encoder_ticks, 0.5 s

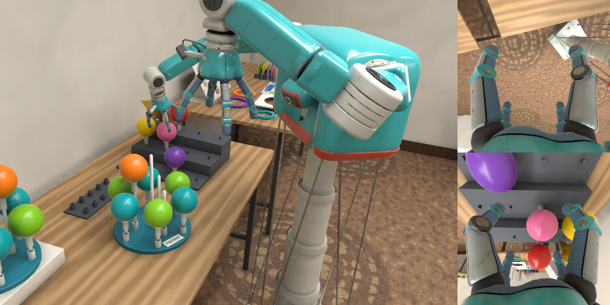R joints 57 64 -81 67 -101 78 -82, 442 -551 963, -22 -30 -93, 20 -94 26, 112, tips 0 -63 123, 62 0 123, 0 62 123, -62 0 123. L joints 78 69 -43 98 -79 116 -41, 439 331 1323, 0 0 -100, 0 -100 0, 126, tips 0 73 123, 73 0 123, 0 -73 123, -73 0 123. Torso joints 628. Base. Camera 622 1058 1602, -25 -87 -43, -97 25 7
2692,2781,1123,2812,899,2941,1116,112,0,-63,123,62,0,123,0,62,123,-62,0,123,2936,2834,1555,3160,1148,3362,1584,126,0,73,123,73,0,123,0,-73,123,-73,0,123,628,0,0,2048

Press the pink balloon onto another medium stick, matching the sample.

2648,2782,1115,2742,886,2861,987,112,0,-63,123,62,0,123,0,62,123,-62,0,123,2936,2834,1555,3161,1148,3362,1585,126,0,73,123,73,0,123,0,-73,123,-73,0,123,628,0,0,2048
